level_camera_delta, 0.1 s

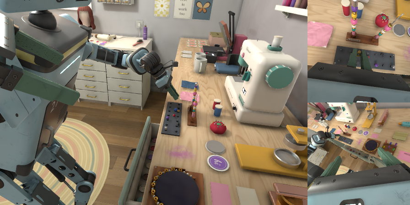R -140 119 281, 62 62 48, 50 17 -85, 110. L 127 438 821, 62 77 -14, -23 1 -97, 12. Base. Camera 529, 2 50 86, 100 -4 0

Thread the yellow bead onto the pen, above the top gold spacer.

R500500500 L517466470500506500496 B500500500
